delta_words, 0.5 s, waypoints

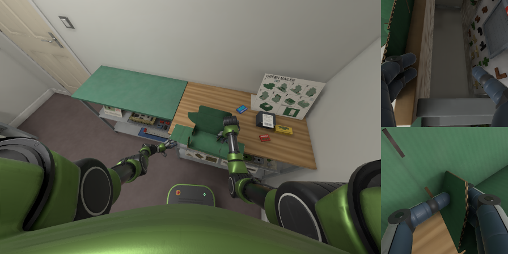R 229 870 397, -25 95 19, -72 -32 62, 0, tips 0 -1 138, 12 14 150, -12 9 146. L -124 971 411, 89 8 44, -7 100 -4, 79, tips 0 49 145, 12 -47 147, -12 -47 147. Base. Camera 1702, 0 87 50, 100 0 0

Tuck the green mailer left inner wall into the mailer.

R left 1 down 9 away 1 tipnear 1t500514493i500469485m500479489 L right 5 up 28 away 1 tipnear 3 tipright 1 open 1t500500500i500500500m500500500 B500500500
